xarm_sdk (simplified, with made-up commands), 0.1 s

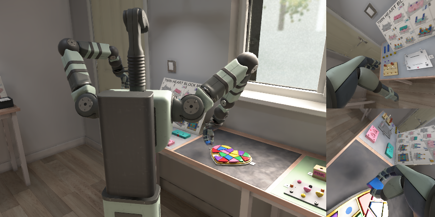R 370 -293 61, -10 -7 -99, 82 55 -12, 26, tips 13 19 104, 20 57 105, 5 57 105, -8 36 48. L 524 202 308, 0 0 -100, -100 0 0, 81, tips 13 10 103, 18 -89 104, 3 -89 105, -11 -90 102. Base. Camera -914 -262 661, 94 16 -31, 16 -99 -2
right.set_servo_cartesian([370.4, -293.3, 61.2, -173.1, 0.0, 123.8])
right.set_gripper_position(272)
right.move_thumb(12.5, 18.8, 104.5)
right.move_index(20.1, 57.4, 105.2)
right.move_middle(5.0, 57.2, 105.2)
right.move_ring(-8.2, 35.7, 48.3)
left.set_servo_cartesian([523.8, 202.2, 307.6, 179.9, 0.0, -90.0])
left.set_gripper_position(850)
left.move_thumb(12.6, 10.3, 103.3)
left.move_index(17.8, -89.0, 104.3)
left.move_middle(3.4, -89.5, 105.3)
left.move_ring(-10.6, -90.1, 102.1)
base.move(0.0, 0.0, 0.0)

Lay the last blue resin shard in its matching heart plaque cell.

right.set_servo_cartesian([354.5, -304.5, 61.5, -171.4, 0.3, 144.3])
right.set_gripper_position(118)
right.move_thumb(12.8, 26.7, 103.2)
right.move_index(19.1, 54.0, 104.6)
right.move_middle(5.5, 52.9, 103.8)
right.move_ring(-8.1, 35.0, 49.0)
left.set_servo_cartesian([523.9, 202.2, 307.5, 179.9, 0.0, -90.0])
base.move(-0.1, -0.1, 0.0)
